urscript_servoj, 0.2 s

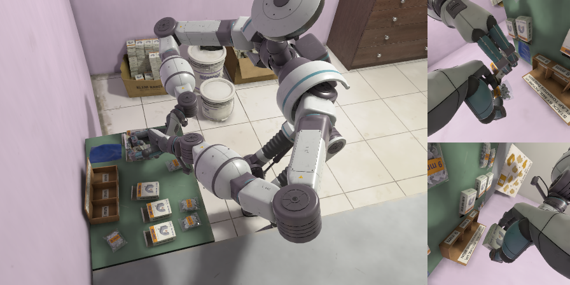R joints 102 44 -98 132 -17 -53 8, 669 34 971, 98 0 -19, 0 100 0, 62, tips 22 17 153, 30 99 155, 6 99 154. L joints -53 121 66 130 -13 -31 10, 729 95 1044, 99 -4 -13, 6 99 15, 13, tips 25 -34 133, 26 -82 135, 8 -55 91. Torso joints 413. Base. Camera 724 993 2036, -23 -63 -74, -95 31 3
servoj([1.7726, 0.7660, -1.7178, 2.3118, -0.2986, -0.9271, 0.1387]) # right
rq_move(122) # right
set_thumb([0.022, 0.017, 0.153]) # right
set_index([0.030, 0.099, 0.155]) # right
set_middle([0.006, 0.099, 0.154]) # right
servoj([-0.9263, 2.1063, 1.1511, 2.2767, -0.2316, -0.5480, 0.1775]) # left
rq_move(227) # left
set_thumb([0.025, -0.034, 0.133]) # left
set_index([0.026, -0.082, 0.135]) # left
set_middle([0.008, -0.055, 0.091]) # left
set_torso([0.413])
set_base([0.000, 0.000, 0.0000])

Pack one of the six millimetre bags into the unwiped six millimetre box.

servoj([1.7723, 0.7677, -1.7177, 2.3130, -0.3000, -0.9260, 0.1391]) # right
rq_move(154) # right
set_thumb([0.022, 0.030, 0.152]) # right
set_index([0.030, 0.091, 0.154]) # right
set_middle([0.006, 0.095, 0.153]) # right
servoj([-0.9130, 2.0898, 1.1301, 2.3174, -0.3763, -0.5894, 0.2505]) # left
rq_move(228) # left
set_thumb([0.025, -0.035, 0.132]) # left
set_index([0.026, -0.081, 0.135]) # left
set_base([0.000, 0.000, 0.0002])
